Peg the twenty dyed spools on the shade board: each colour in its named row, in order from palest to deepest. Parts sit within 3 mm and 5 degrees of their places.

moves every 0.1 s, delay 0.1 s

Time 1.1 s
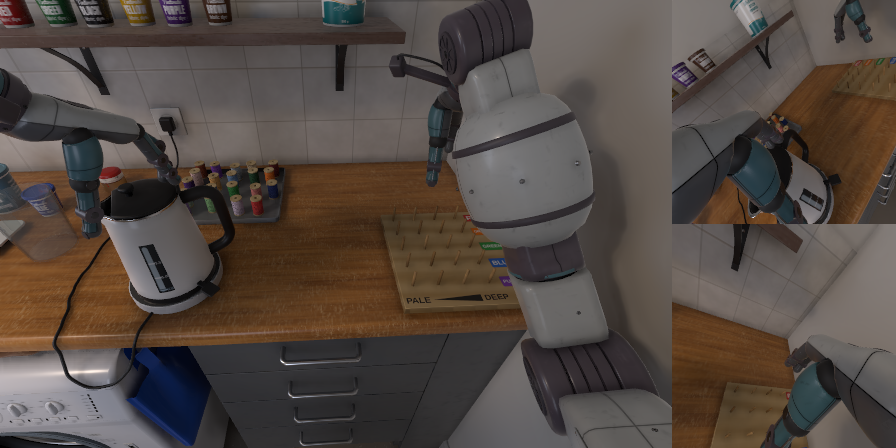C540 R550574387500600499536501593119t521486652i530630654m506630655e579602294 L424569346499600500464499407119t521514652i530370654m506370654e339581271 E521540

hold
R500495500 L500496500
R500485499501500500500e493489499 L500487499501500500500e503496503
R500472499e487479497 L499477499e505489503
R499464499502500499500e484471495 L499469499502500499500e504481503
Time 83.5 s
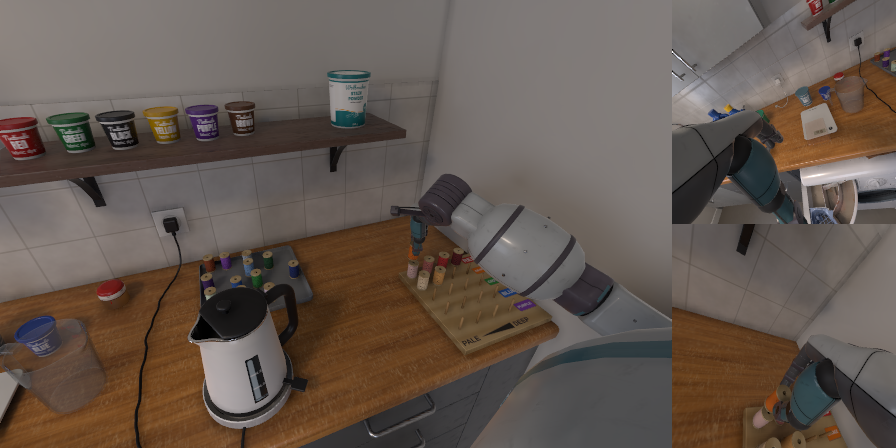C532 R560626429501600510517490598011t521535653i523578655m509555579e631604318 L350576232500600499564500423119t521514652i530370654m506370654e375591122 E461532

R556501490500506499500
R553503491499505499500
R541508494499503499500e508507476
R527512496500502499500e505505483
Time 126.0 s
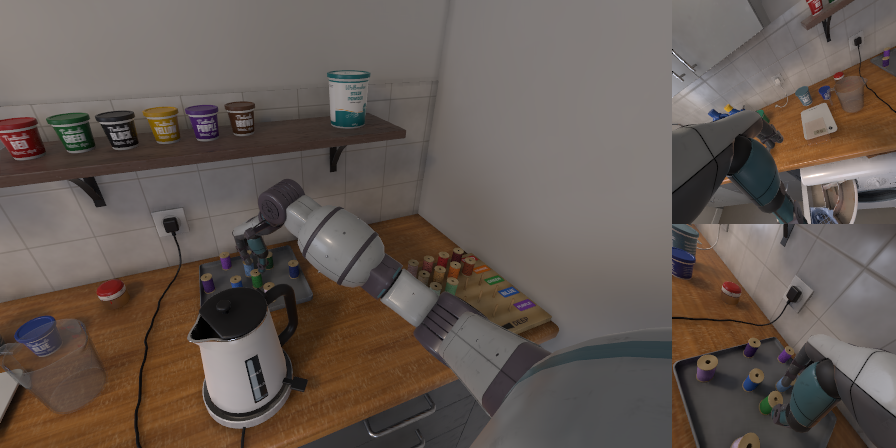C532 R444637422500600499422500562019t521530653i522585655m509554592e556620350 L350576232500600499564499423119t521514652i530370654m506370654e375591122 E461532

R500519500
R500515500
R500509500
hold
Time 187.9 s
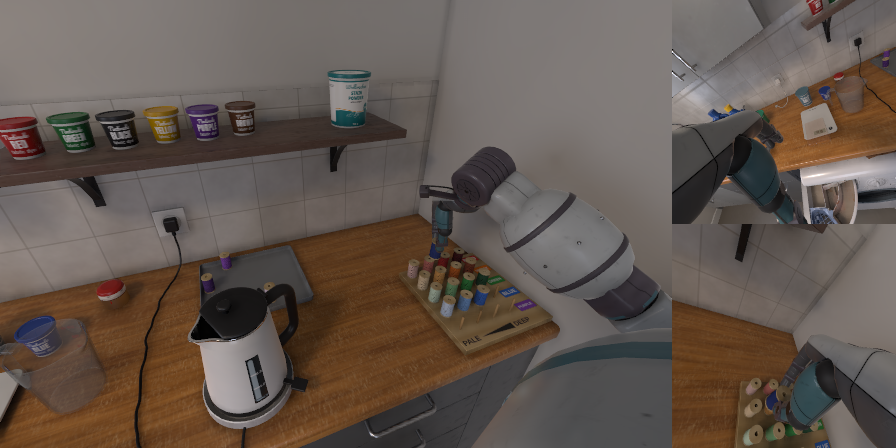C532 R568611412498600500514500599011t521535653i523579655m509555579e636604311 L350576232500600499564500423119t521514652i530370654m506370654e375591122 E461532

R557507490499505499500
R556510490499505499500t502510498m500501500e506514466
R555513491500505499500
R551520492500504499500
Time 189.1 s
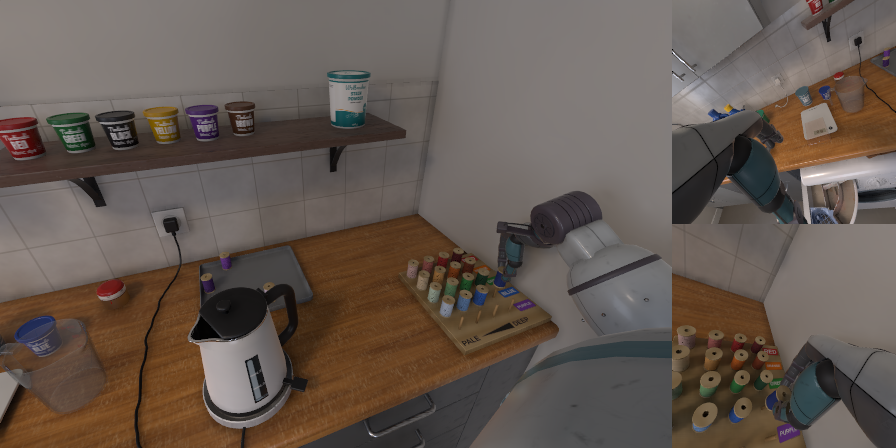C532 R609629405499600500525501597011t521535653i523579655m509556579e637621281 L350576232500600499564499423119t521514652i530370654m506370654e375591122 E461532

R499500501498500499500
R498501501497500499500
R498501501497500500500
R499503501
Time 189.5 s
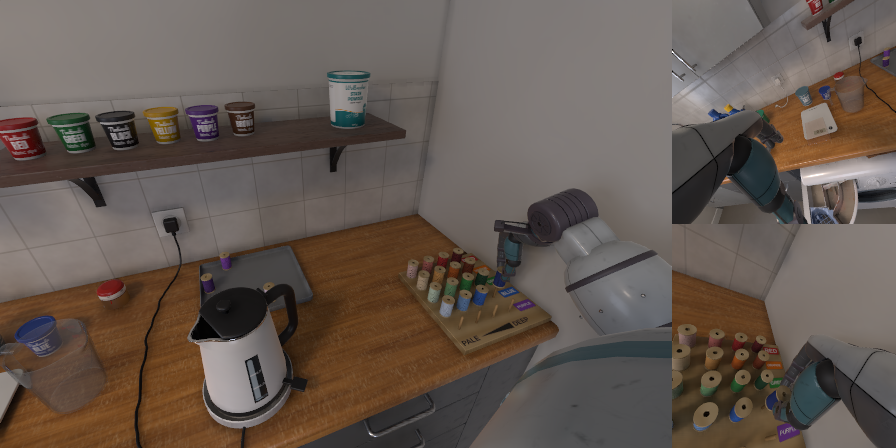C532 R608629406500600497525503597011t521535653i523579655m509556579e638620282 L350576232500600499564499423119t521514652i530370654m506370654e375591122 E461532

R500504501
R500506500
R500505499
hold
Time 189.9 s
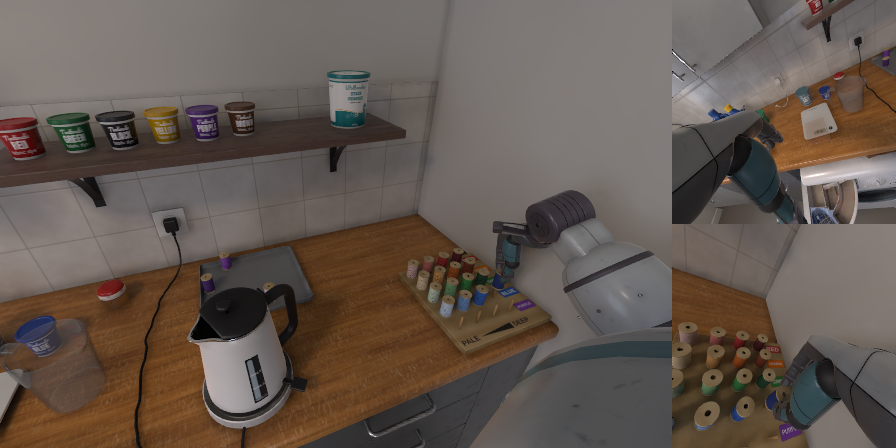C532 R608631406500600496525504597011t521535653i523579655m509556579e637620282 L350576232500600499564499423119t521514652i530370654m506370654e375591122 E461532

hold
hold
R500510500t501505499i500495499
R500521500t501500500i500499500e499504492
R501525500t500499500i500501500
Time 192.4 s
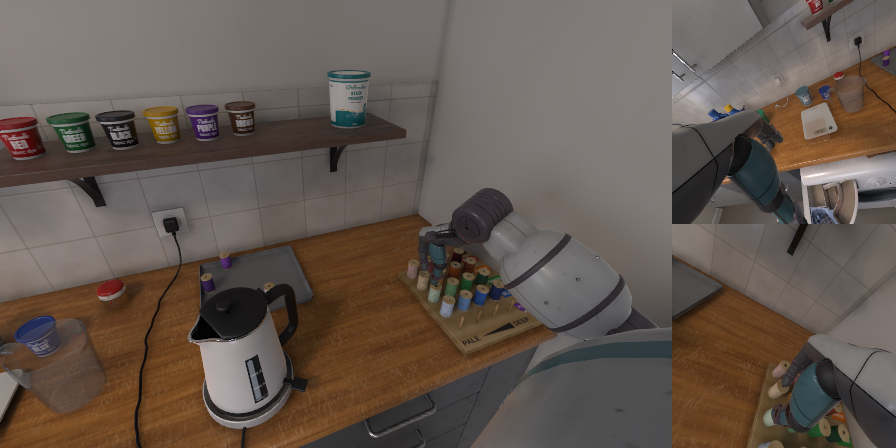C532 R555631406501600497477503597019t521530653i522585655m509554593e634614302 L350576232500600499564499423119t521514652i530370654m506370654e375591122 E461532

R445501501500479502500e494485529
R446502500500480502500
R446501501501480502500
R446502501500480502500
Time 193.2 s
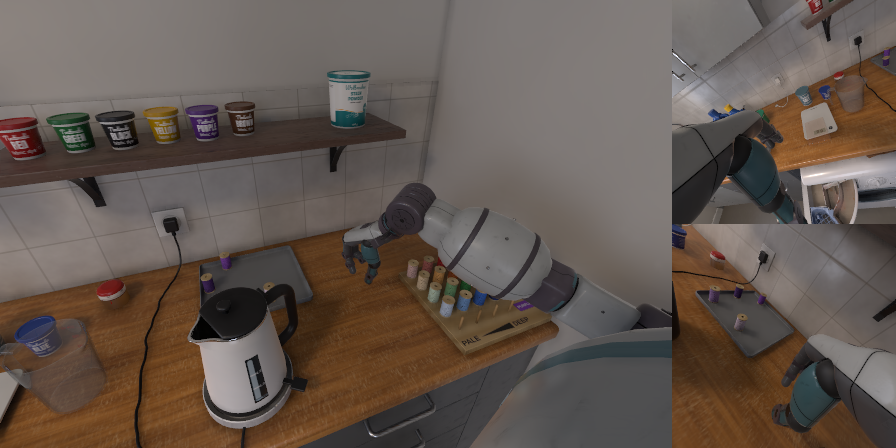C532 R511632407502600498429503570019t521530653i522585655m509554593e622603329 L350576232500600499564499423119t521514652i530370654m506370654e375591122 E461532

R442501501500480502500e458514528
R441501501500480502500e453517526
R440500501500481502500
R441502500500483501500
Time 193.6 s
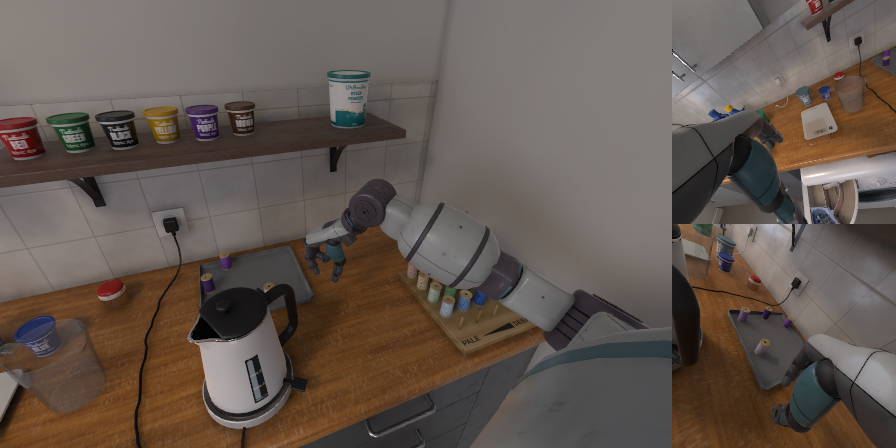C532 R488632407501600498412502548019t521530653i522585655m509554593e603609340 L350576232500600499564499423119t521514652i530370654m506370654e375591122 E461532

R442501501501485501500
R443501501501487501500
R445504501500488501500
R455508501500491501500
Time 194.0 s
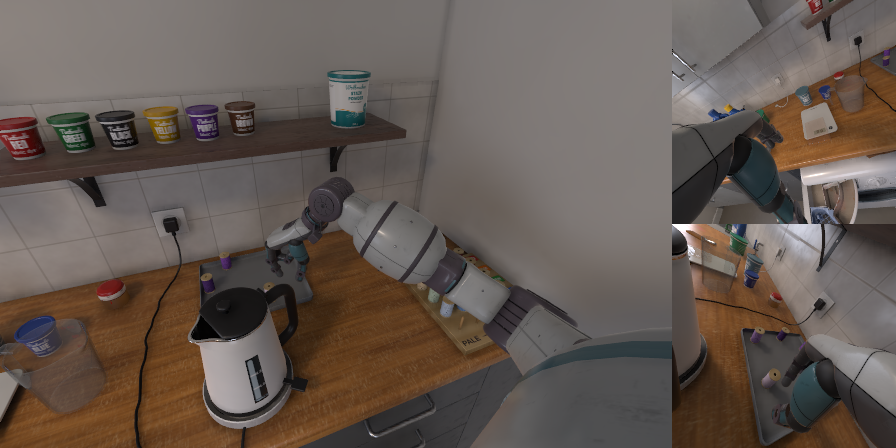C532 R467633407501600499405502532019t521530653i522585655m509554593e587613347 L350576232500600499564499423119t521514652i530370654m506370654e375591122 E461532

R469512500501495501500
R485510499501498501500
hold
R500500500
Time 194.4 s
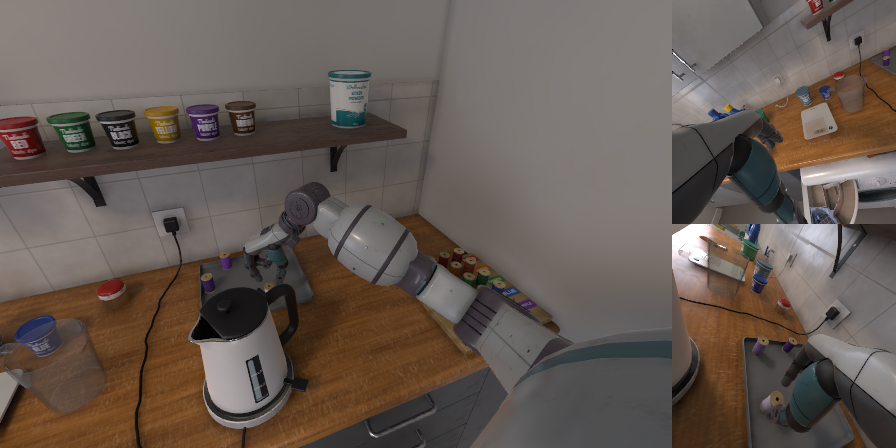C532 R456637407501600499403501525019t521530653i522585655m509554593e574616349 L350576232500600499564499423119t521514652i530370654m506370654e375591122 E461532

hold
hold
R500501500
hold
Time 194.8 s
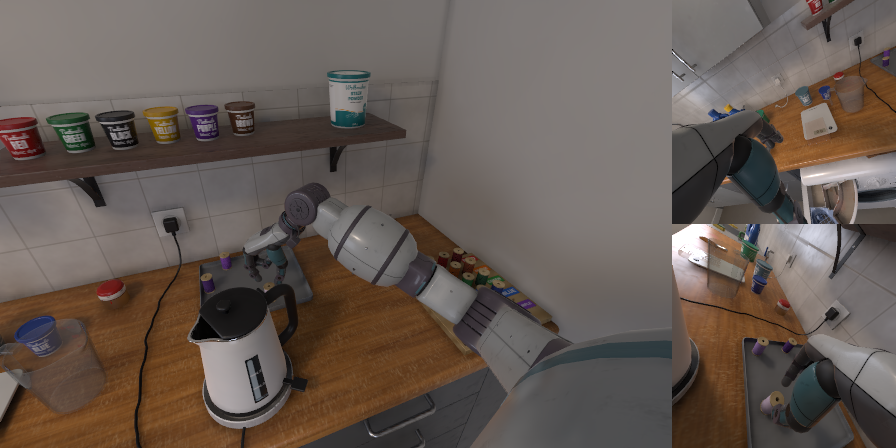C532 R456637407500600499403500525019t521530653i522585655m509554593e574616349 L350576232500600499564499423119t521514652i530370654m506370654e375591122 E461532

R501506500
R501513501
R500518500
R499516500
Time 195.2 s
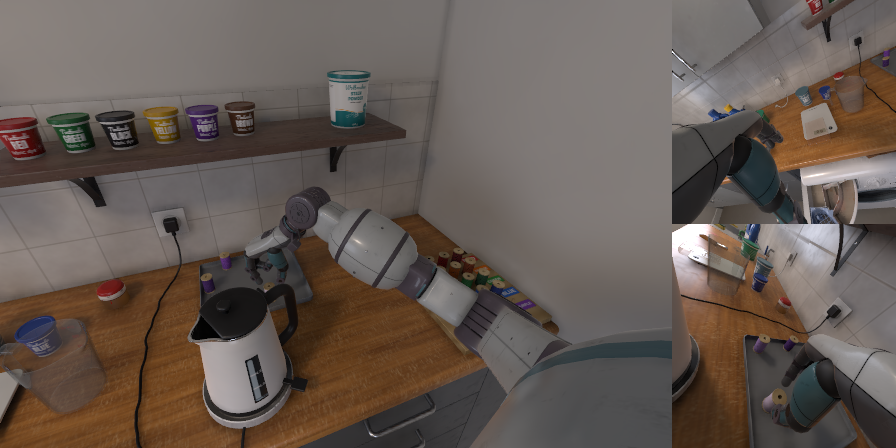C532 R456640407500600499403501525019t521530653i522585655m509554593e574617349 L350576232500600499564499423119t521514652i530370654m506370654e375591122 E461532

R500510500
hold
hold
R500500500
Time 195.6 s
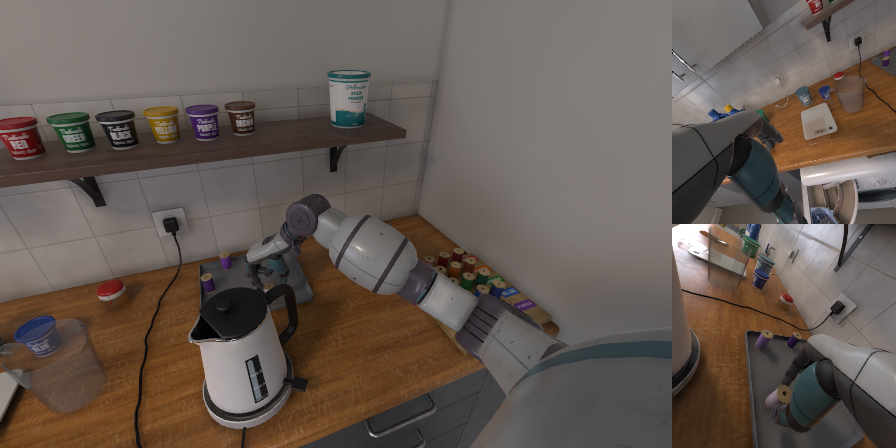C532 R456644407500600499403500525019t521530653i522585655m509554593e575618347 L350576232500600499564499423119t521514652i530370654m506370654e375591122 E461532

hold
Rt500504500i500496500
Rt500506500i501494500
Ri501494500
Rt500505500i501494500
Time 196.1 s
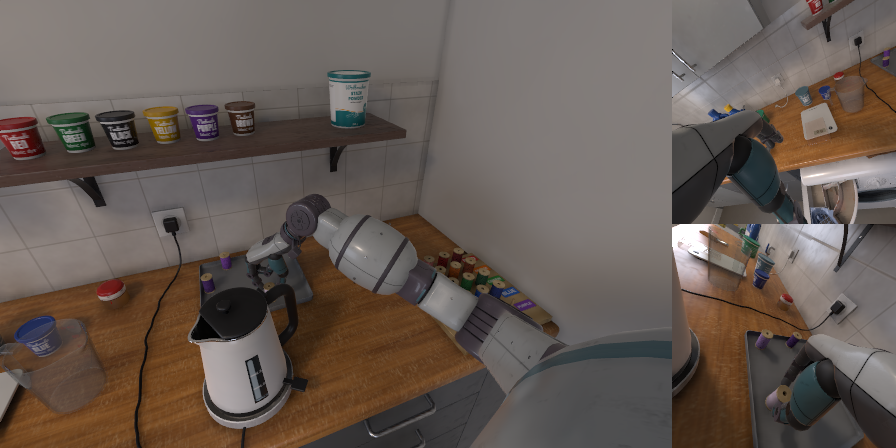C532 R456644407500600499403500525012t521535654i523581655m509554593e575618347 L350576232500600499564499423119t521514652i530370654m506370654e375591122 E461532

Rt500502499i500497499
Rt501506498i501493498m500500498
R500493500t501510497i501490497m500499496
R500475500t501511497
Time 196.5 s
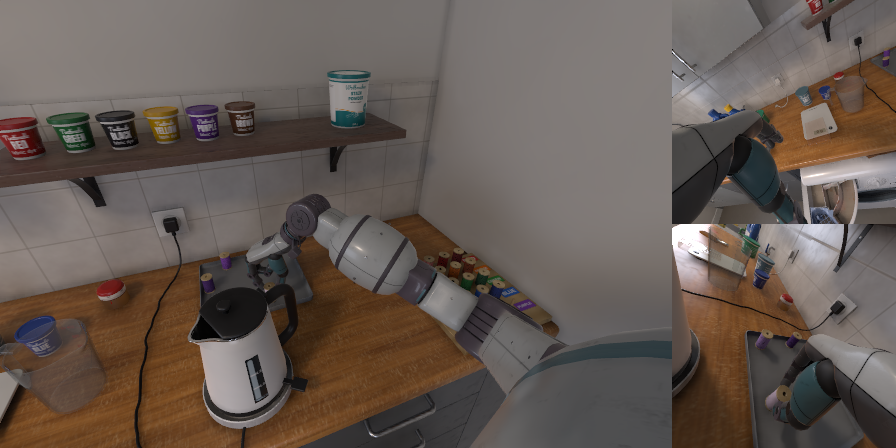C532 R456644407500600499403500525011t521535653i523579655m509554592e575618347 L350576232500600499564499423119t521514652i530370654m506370654e375591122 E461532

R506460499i502490497m500500496
R519455496500501500500m500500496
R534465492500502500500m500500496
R548480489500503500500m500500496
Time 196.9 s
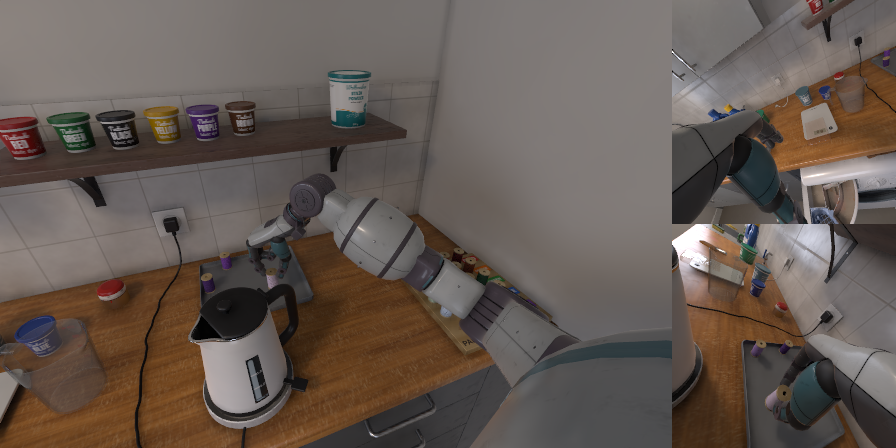C532 R461629406500600500403500526010t521536653i524579655m509554587e577614350 L350577232500600499564499423119t521514652i530370654m506370654e375591122 E461532

R557494486499503500500
R560500486499504500500m500500496e560488478
R559500487499504500500e559485475
R555502487499504500500m500500497
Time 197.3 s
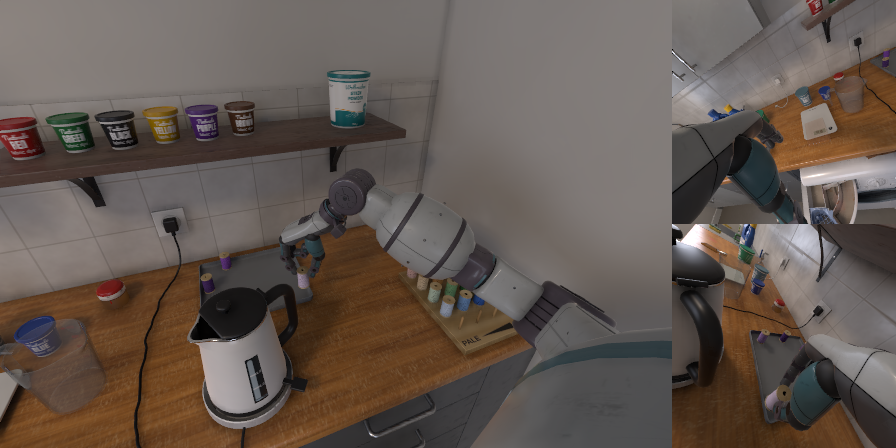C532 R483625401499600500405499531010t521536653i524579655m509554582e598608344 L350576232500600499564500423119t521514652i530370654m506370654e375591122 E461532

R552500487499504499500m500501498e546490471
R550501487499504499500e530512465
R551501488499505499500e516533458
R554502489499505499500t502510498m500501499e515532456
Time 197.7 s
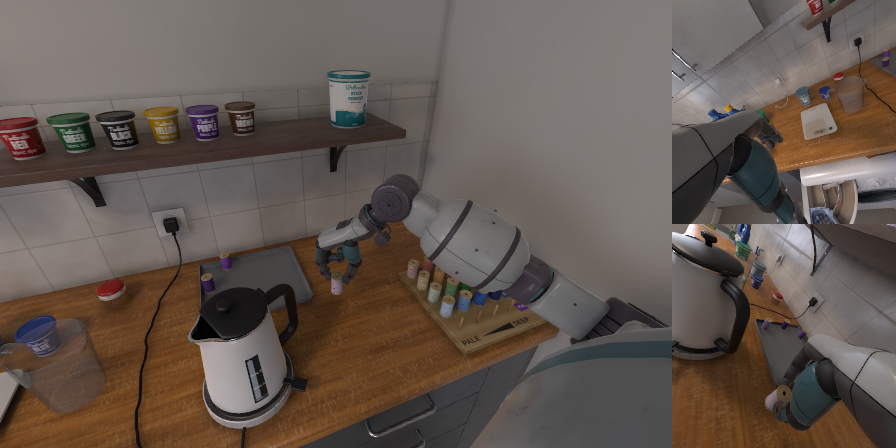C532 R504625396499600500407499536010t521536653i524579655m509555580e617606332 L350576232500600499564500423119t521514652i530370654m506370654e375591122 E461532

R558503488499505499500e521520456
R559502487499505499500e526511456
R560502486500506499500e524510455
R560501487500506498500e520511456
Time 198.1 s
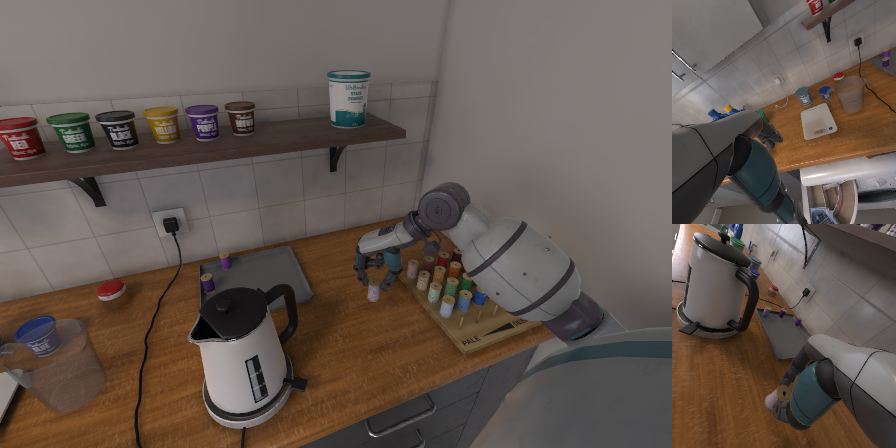C532 R530626390498600500410498544011t522536653i524579655m509555579e627618308 L350576232500600499564500423119t521514652i530370654m506370654e375591122 E461532

R559502486499505498500
R559501487499505499500
R559501487499505499500
R559502487499504499500
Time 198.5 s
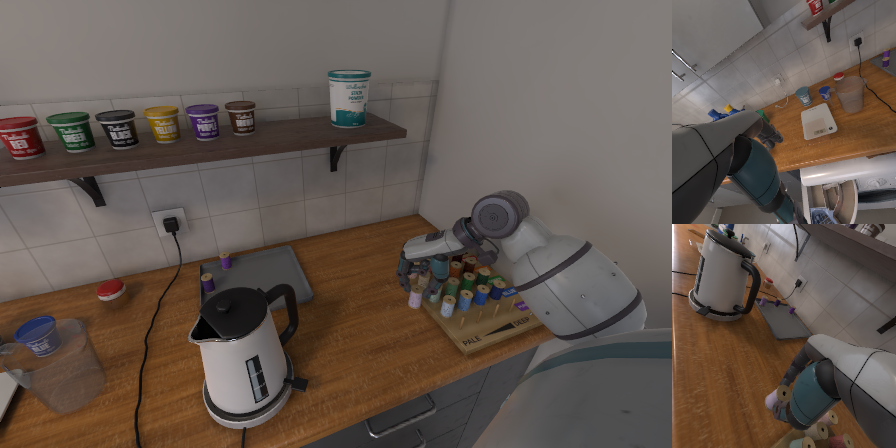C532 R551626385498600500413499550011t522536653i524579655m509555579e632621294 L350576232500600499564500423119t521514652i530370654m506370654e375591122 E461532

R558502487499503499500
R550505489499503498500
R537507492
R522506495
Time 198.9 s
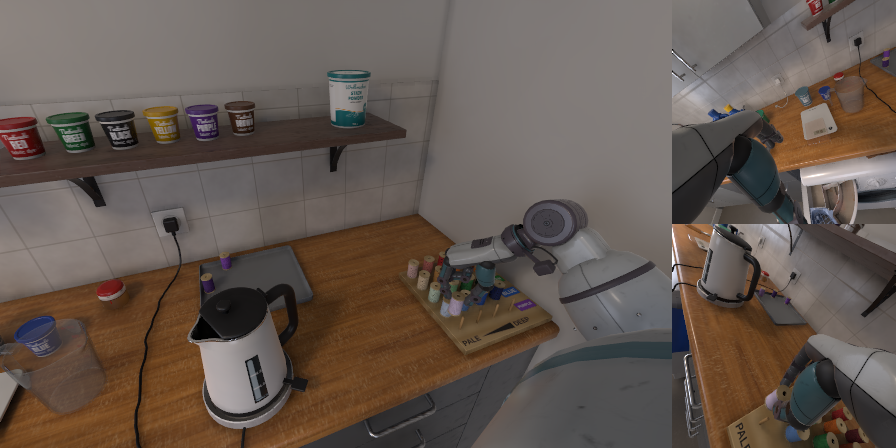C532 R572627380499600500415499553011t522536653i524579655m509555579e635624279 L350576232500600499564500423119t521514652i530370654m506370654e375591122 E461532

hold
R502501500
hold
hold
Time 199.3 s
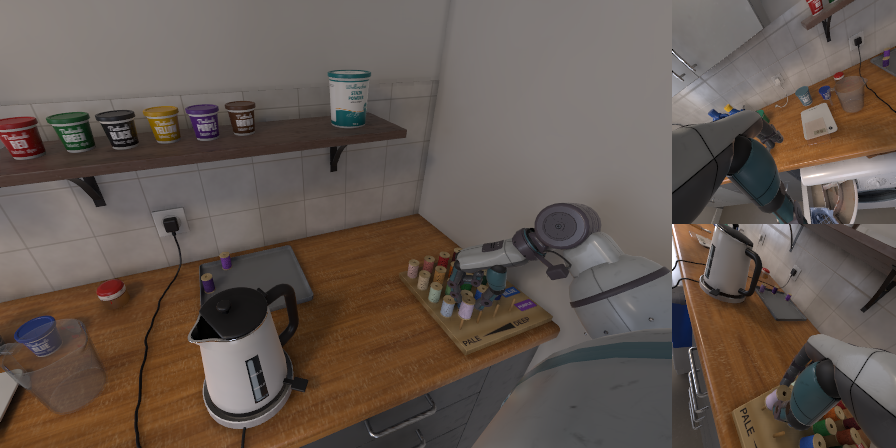C532 R576628379500600499415500553011t522536653i524579655m509555579e636624276 L350576232500600499564499423119t521514652i530370654m506370654e375591121 E461532

R500501500
R500503500
R500506500
R500507500
R500505500
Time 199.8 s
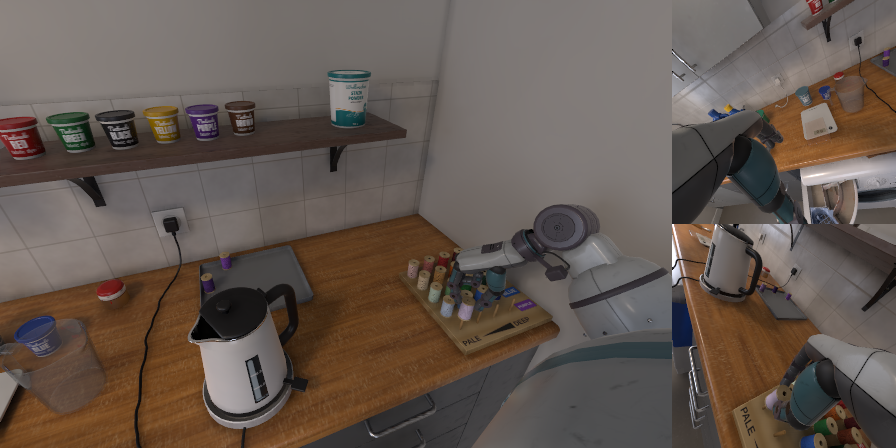C532 R576629379500600499415501553011t522536653i524579655m509555579e636624275 L350576232500600499564499423119t521514652i530370654m506370654e375591122 E461532

hold
hold
hold
R500511500t501505499i500495499
R500521500t500501500i500499500
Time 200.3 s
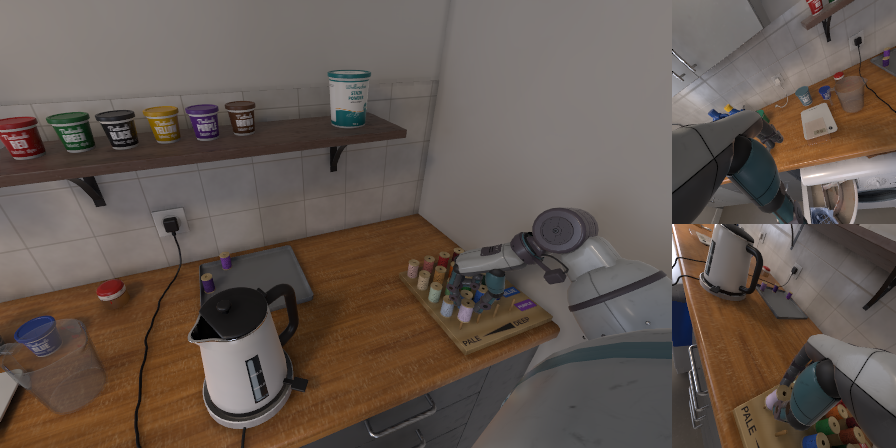C532 R576631379500600499415500553011t522536653i524579655m509555579e636625275 L350576232500600499564499423119t521514652i530370654m506370654e375591122 E461532

R500525500t500499500i500501500
R500519501
R500512500t500499500i500501500
Rt500499500i500501500
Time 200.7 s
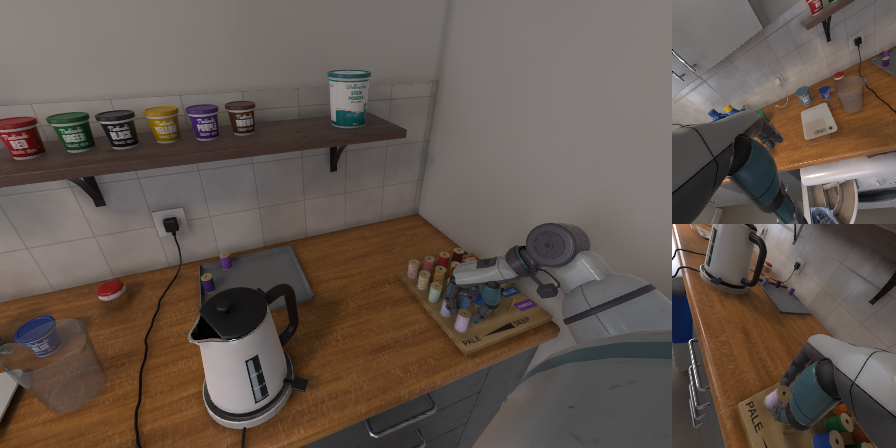C532 R576640379500600499415501553014t522534653i524580655m509555579e634627272 L350576232500600499564499423119t521514652i530370654m506370654e375591122 E461532

Rt500496500i500503500
Rt500497500
Rm500499502
R499490501i499502500m500499507
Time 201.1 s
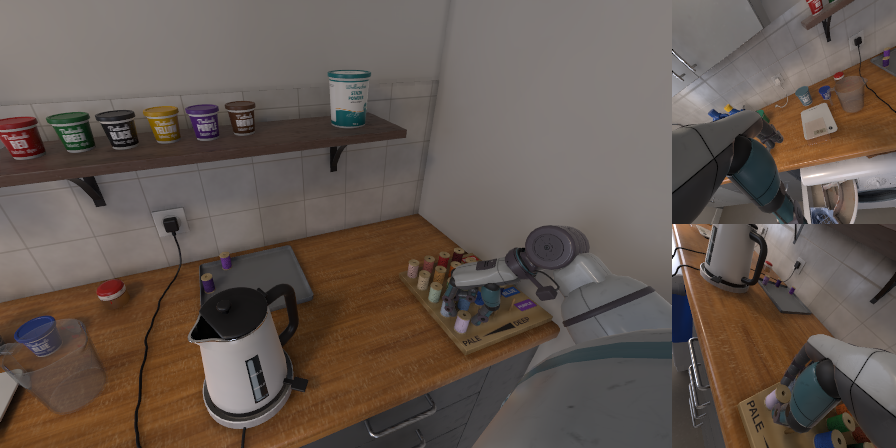C532 R576640379500600499415501553018t522531653i524583655m509555579e634627271 L350576232500600499564499423119t521514652i530370654m506370654e375591122 E461532

R497473501m500500507
R489459502500498500500m500500508
R477456503500496501500m500500507
R465457505500494502500m500500506
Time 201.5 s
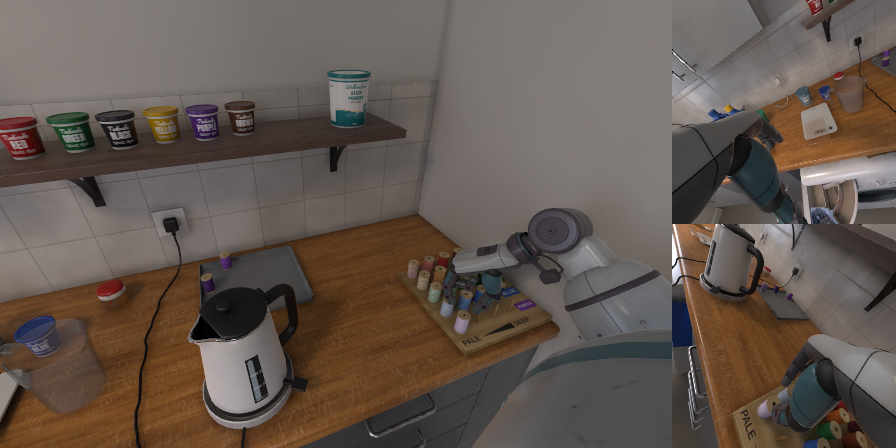C532 R573629380500600499415500552018t522531653i523585655m509555588e635624276 L350576232500600499564499423119t521514652i530370654m506370654e375591122 E461532

R458461505500494502500m500500503
R455465506500493502500m500500502
R453468506500492502500
R452471506500491502500
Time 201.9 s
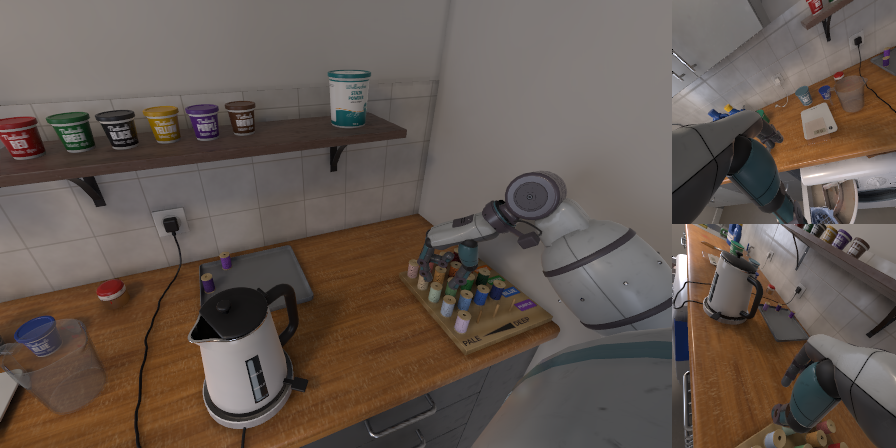C532 R556613382498600499410498544018t522531653i523585655m509554592e636617292 L350576232500600499564499423119t521514652i530370654m506370654e375591121 E461532

R449474506500490503500
R447479506500490503500
R445483507500490503500
R444488507500489504500e488473541
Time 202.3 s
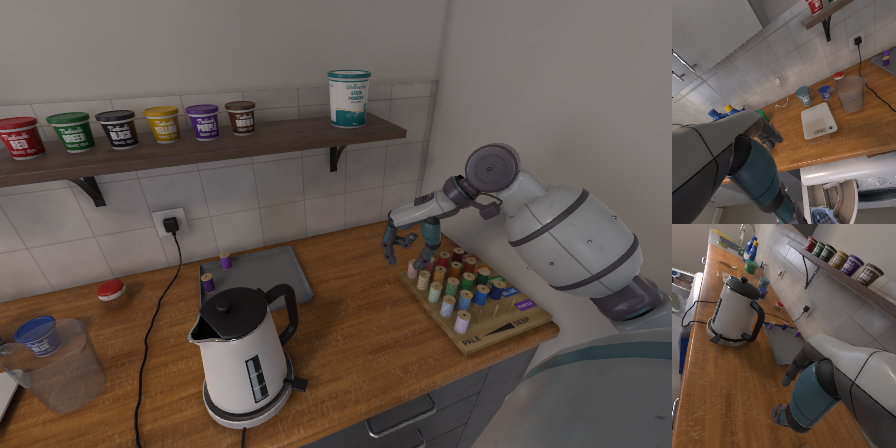C532 R535603384496600499405497532018t522531653i523585655m509554593e634606311 L350576232500600499564499423119t521514652i530370654m506370654e375590121 E461532

R443492506500489504500e486472540
R446496506500490504500
R453500505500491504500
R458501505500491504500e490472527
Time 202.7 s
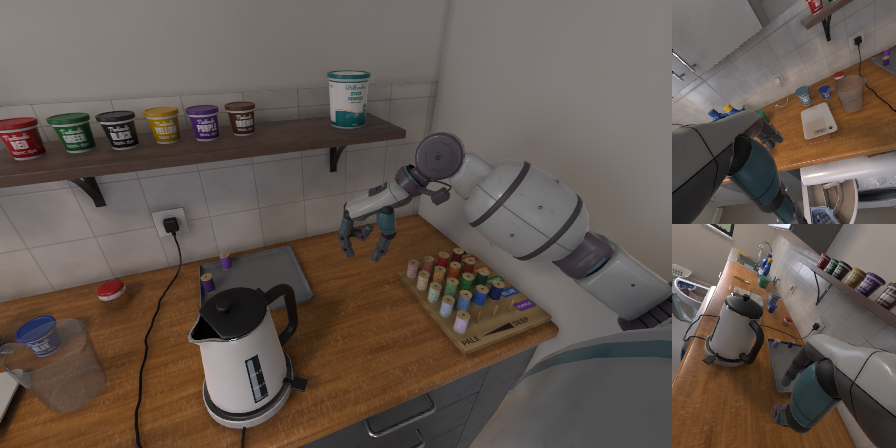C532 R513600387493600497402494518018t522531653i523585655m509554593e629593328 L350577232500600499564499423119t521514652i530370654m506370654e375591122 E461532

R462503504501492504500e488478524
R464504504501493504500e480495521
R464506504500493504500e467525518
R461506505500492503500e455540518
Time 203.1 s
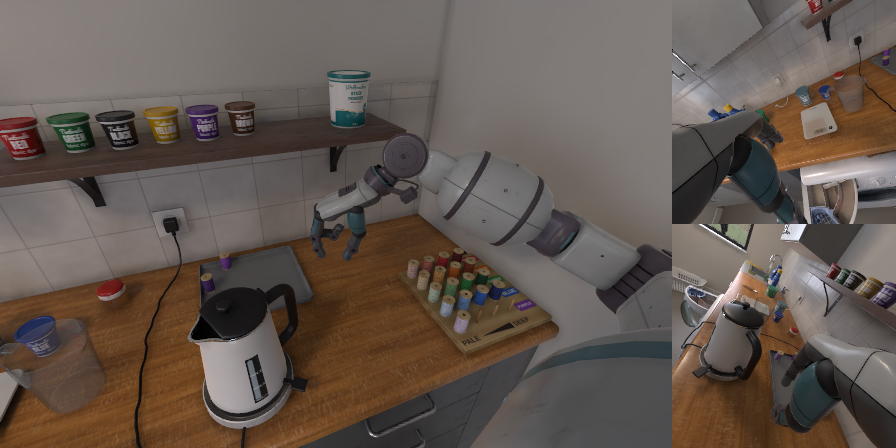C532 R498601389490599497401491507018t522531653i523585655m509554593e624584339 L350576232500600499564499423119t521514652i530370654m506370654e375591122 E461532

R454512505500491503500e447541520
R446513505501490503500
R444515505501489503500
R445518504501489503500
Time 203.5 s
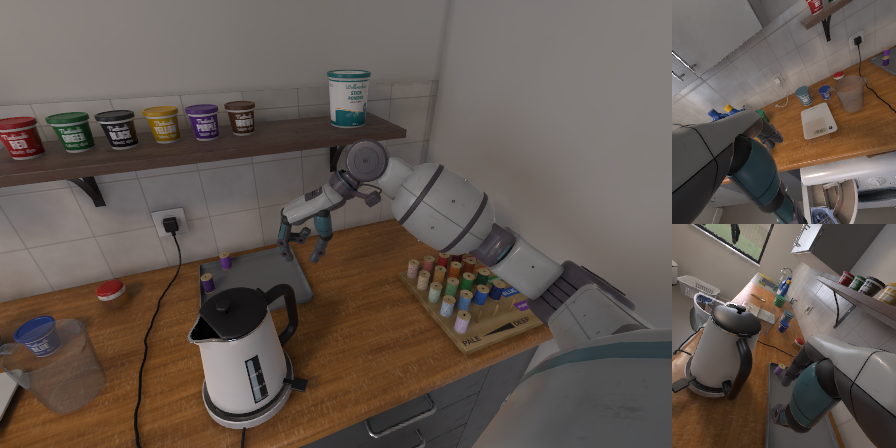C532 R476606390487599495401487491018t522531653i523585655m509554593e598601349 L350576232500600499564499423119t521514652i530370654m506370654e375590121 E461532

R446521504501490503500
R448524504501491503500
R449525504501491503500
R449528504501491502500
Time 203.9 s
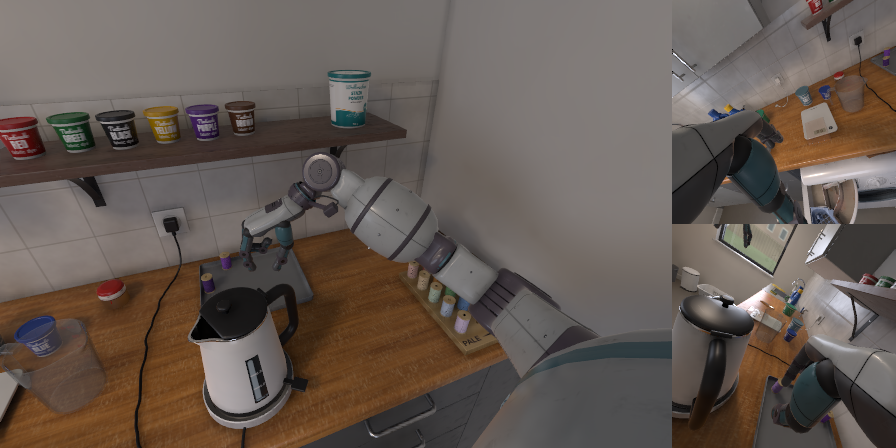C532 R457614392484599494404483479018t522531653i523585655m509554593e581608352 L350576232500600499564499423119t521514652i530370654m506370654e375590122 E461532

R449528504501492502500
R450528504501493502500
R453529504501494502500
R459529503501495502500
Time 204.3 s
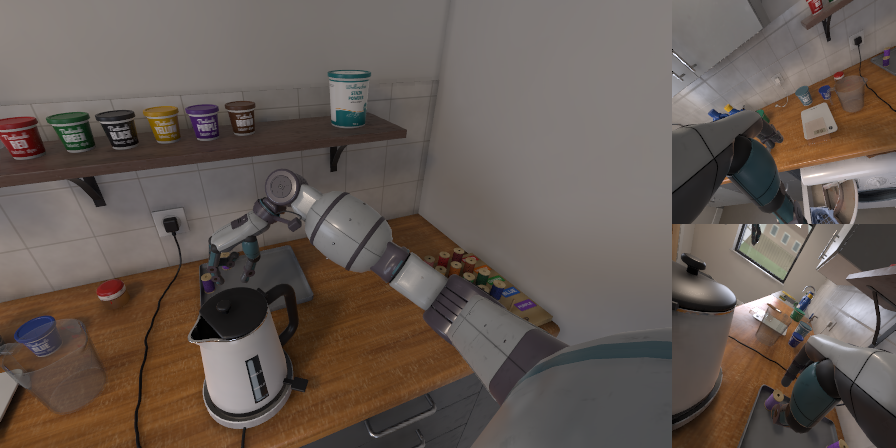C532 R434627393483598492408481467018t522531653i523585655m509554593e556614354 L350576232500600499564499423119t521514652i530370654m506370654e375591121 E461532

R471527502
R484521501501499501500
R495511501
hold
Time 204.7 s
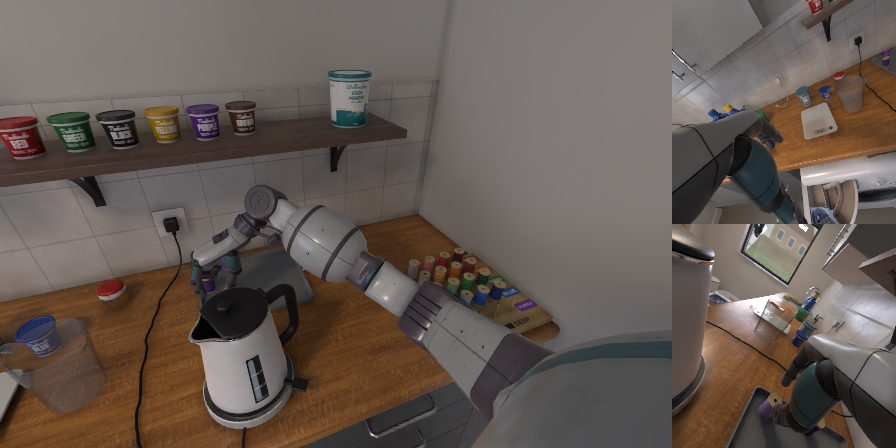C532 R426635394482598492409480464018t522531653i523585655m509554593e548616353 L350576232500600499564499423119t521514652i530370654m506370654e375591121 E461532

hold
hold
R498504500
R496508499
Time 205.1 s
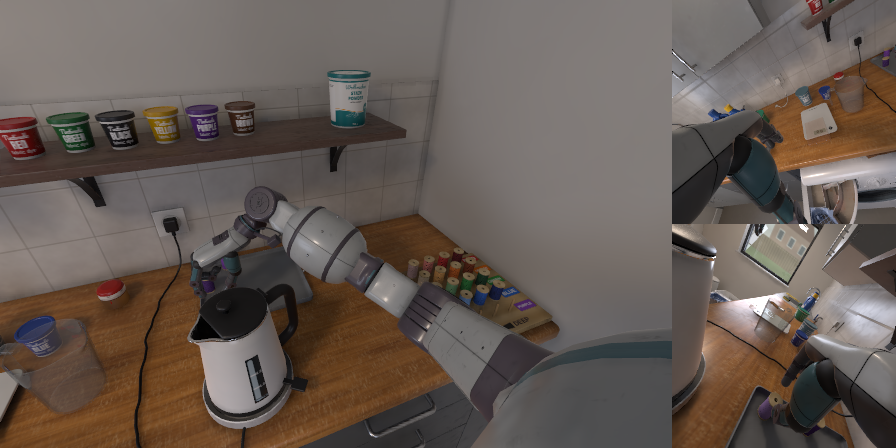C532 R426636394482598492409480464018t522531653i523585655m509554593e548616353 L350576232500600499564499423119t521514652i530370654m506370654e375591122 E461532

R497514499
R499518499
R500519500
R500516500
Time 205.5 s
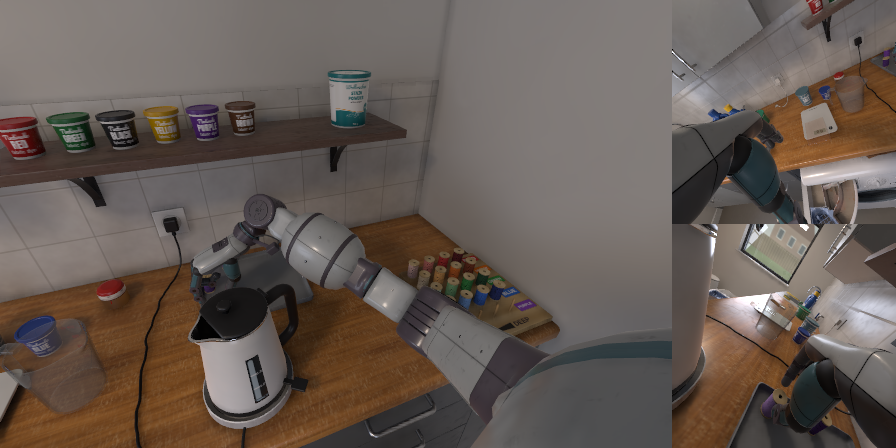C532 R425642393482598492409480464018t522531653i523585655m509554593e547619351 L350576232500600499564499423119t521514652i530370654m506370654e375591122 E461532

R500508500
hold
hold
hold
hold
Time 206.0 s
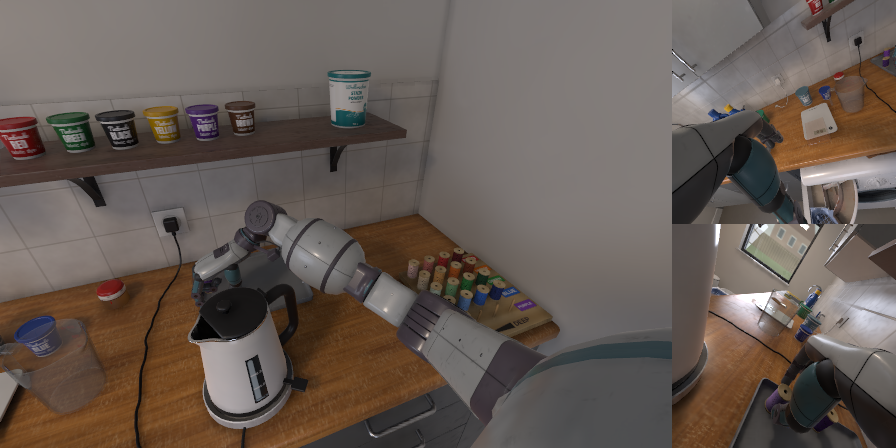C532 R425645394482598492409480464018t522531653i523585655m509554593e548619351 L350576232500600499564499423119t521514652i530370654m506370654e375591122 E461532

Rt500503500i500496500
Rt500505500i500495500
Ri501495500
Rt500501500i500499500
Rt500503499i501496499m500500499
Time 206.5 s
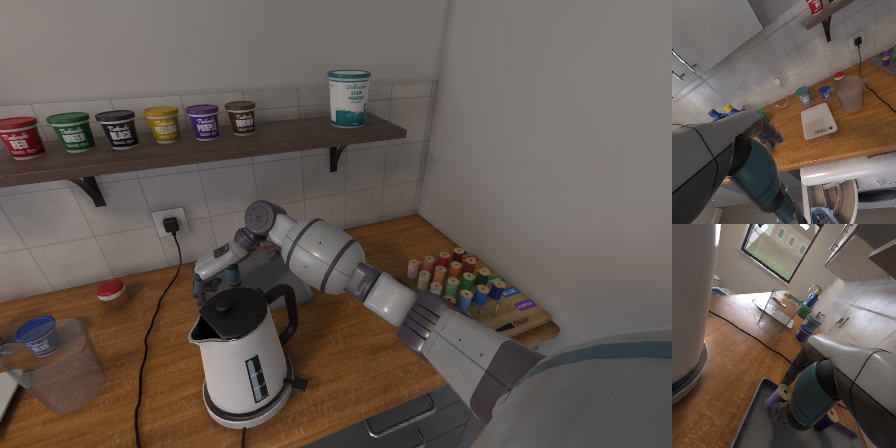C532 R425645393482598492409480464014t522533653i523582655m509554593e548619351 L350576232500600499564499423119t521514652i530370654m506370654e375591122 E461532

R500497500t500507498i501492498m500500496
R500482500t501510497i502489497
R503464500m500500496
R515455500500502500500t501510498m500500496
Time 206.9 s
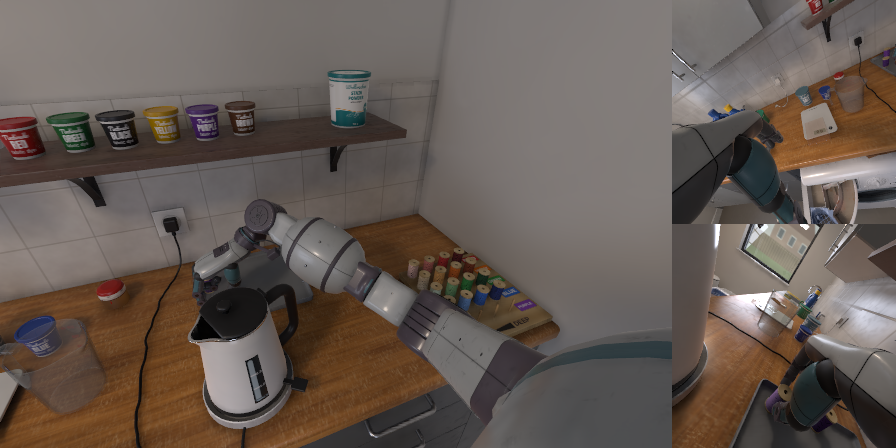C532 R425642393482598492409480464013t522534653i524580655m509554590e548619351 L350576232500600499564499423119t521514652i530370654m506370654e375591121 E461532

R530460498499504500500i501490498m500500496
R545474497499506500500m500500496
R554488496499507500500m500500496
R559498496499508500500
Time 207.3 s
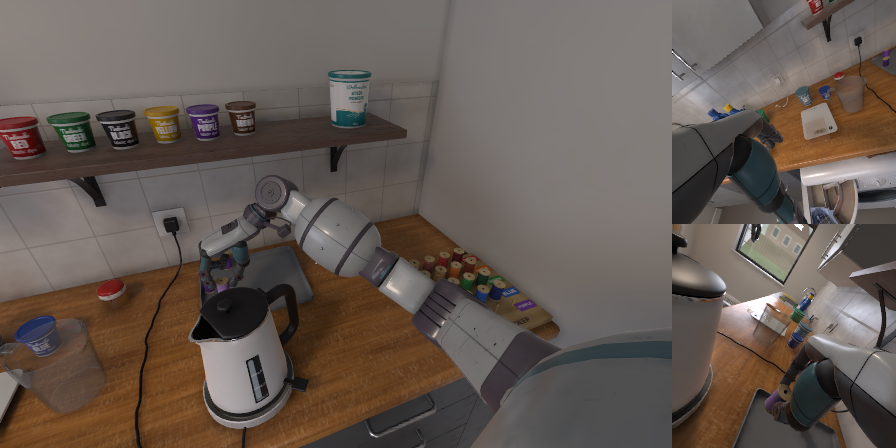C532 R438626393481598494407480470013t522534653i524580655m509554584e564615352 L350576232500600499564499423119t521514652i530370654m506370654e375591122 E461532

R560499496499510500500m500500496
R560499496500511500500
R559500495500511500500
R559501495499512500500m500501498
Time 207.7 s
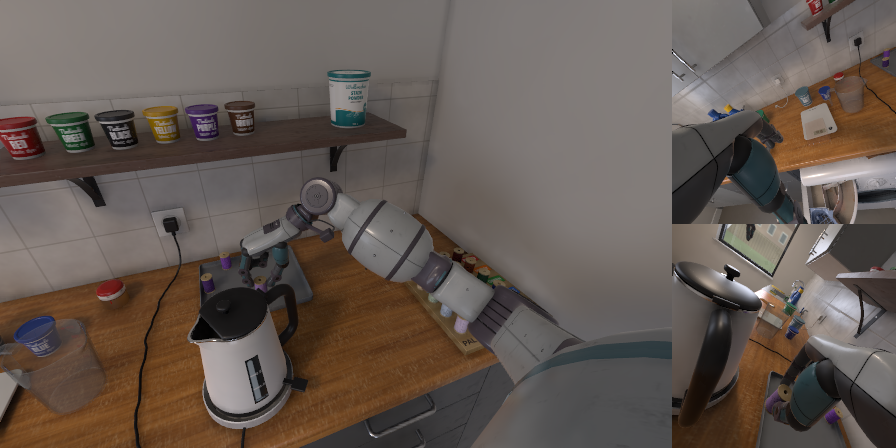C532 R459625391480598496404480482013t522534653i524580655m509555580e584614347 L350576232500600499564500423119t521514652i530370654m506370654e375591121 E461532

R559500496499513500500
R555500497499512499500
R550500496499511499500e551481473
R547500496499511500500e537501466
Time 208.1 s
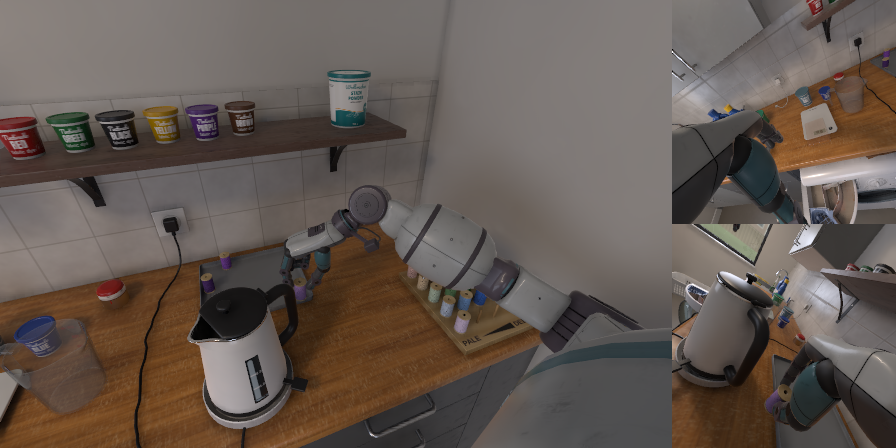C532 R482625390480598499402480499013t522534653i524580655m509555579e610607337 L350576232500600500564500423119t521514652i530370654m506370654e375591122 E461532

R548500496500512500500e523524457
R552500497500513499500e513537452
R556500497500514499500e516528451
R558500497500515499500e521517452
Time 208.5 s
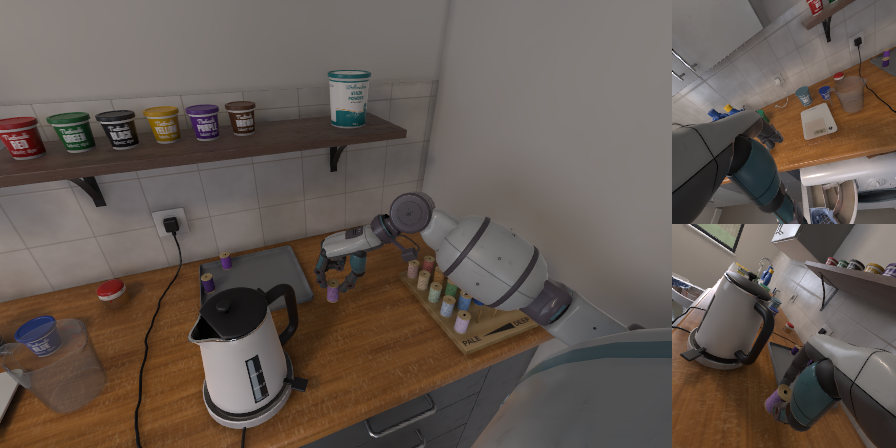C532 R502625389479598503403479515013t522534653i524580655m509556579e622614320 L350576232500600499564500423119t521514652i530370654m506370654e375591122 E461532

R559500496500515499500e522511452
R559500496499515499500e518511453
R559499496499514498500e514511455
R559501496499514498500e512510456
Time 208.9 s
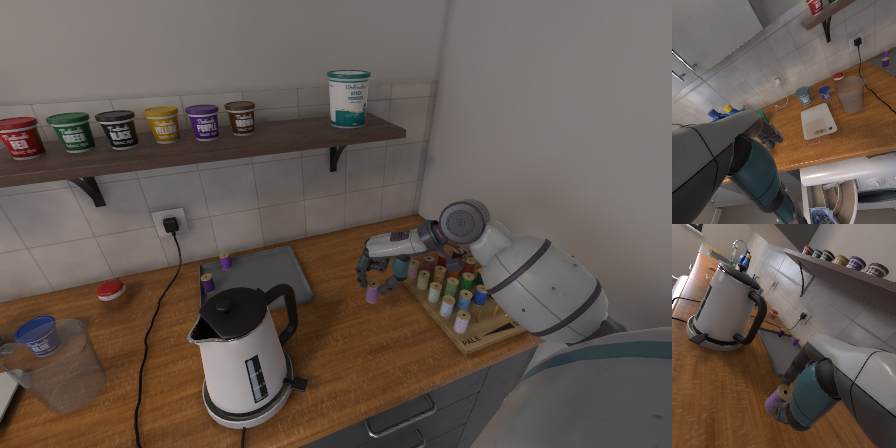C532 R526625387480598507409479535013t522534653i524580655m509556579e630620300 L350576232500600500564500423119t521514652i530370654m506370654e375591122 E461532

R559501497500513499500
R559500497500513499500t502511498
R559500497500512499500
R559500496499512499500
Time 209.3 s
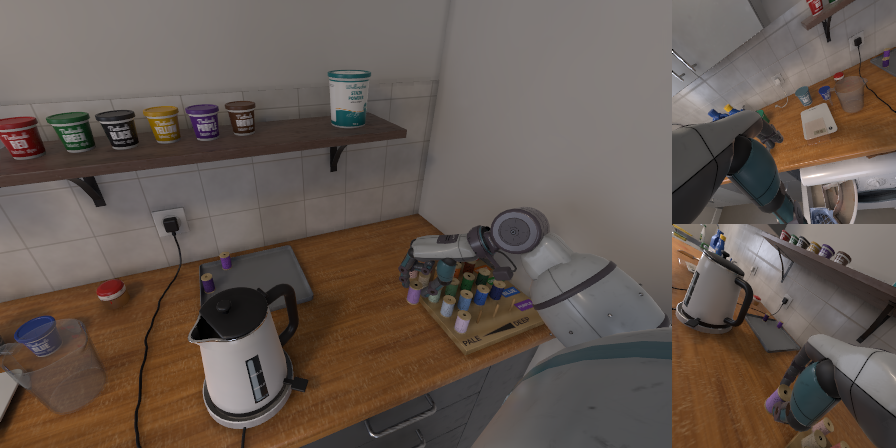C532 R553624386482598511418479553013t522534653i524580655m509556579e635624278 L350576232500600499564500423119t521514652i530370654m506370654e375591122 E461532

R559501496499511499500
R558502497499510499500
R556505497500508499500
R549509498500507499500
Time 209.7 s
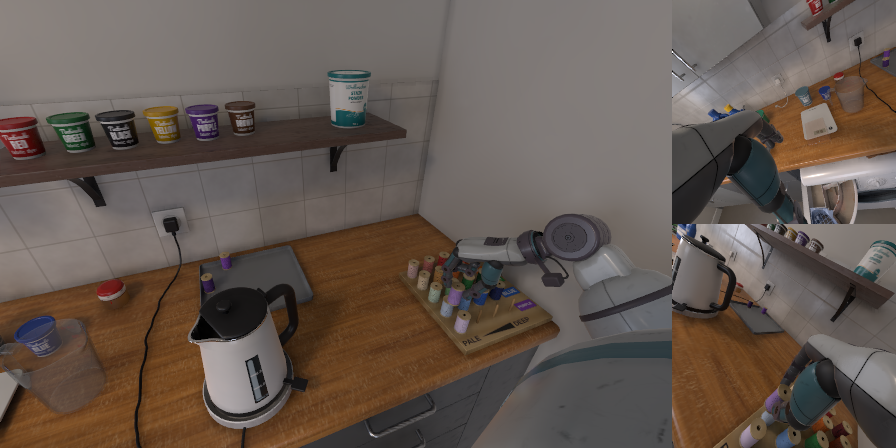C532 R574624384484598512426480564013t522534653i524580655m509556579e636625268 L350576232500600499564500423119t521514652i530370654m506370654e375591122 E461532

R534515498
R517517499499502499500
R506512500
hold
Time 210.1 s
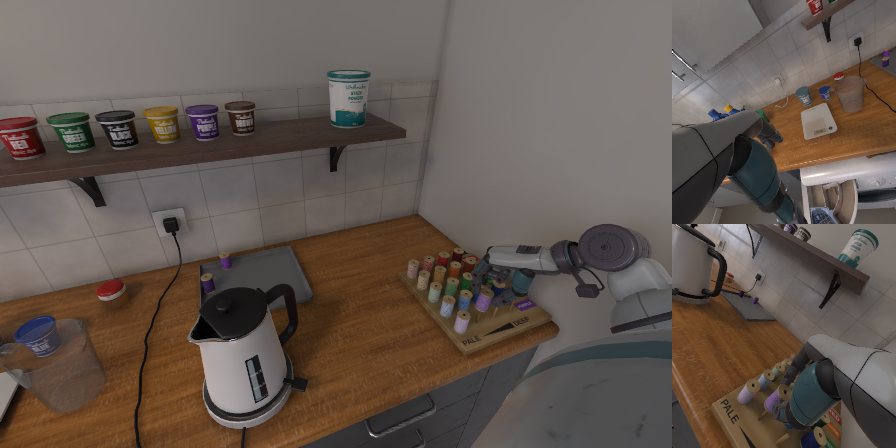C532 R589629383485598513430480568013t522534653i524580655m509556579e636627260 L350576232500600499564499423119t521514652i530370654m506370654e375591122 E461532

hold
hold
R498501501499500498500
R497501502498500497500
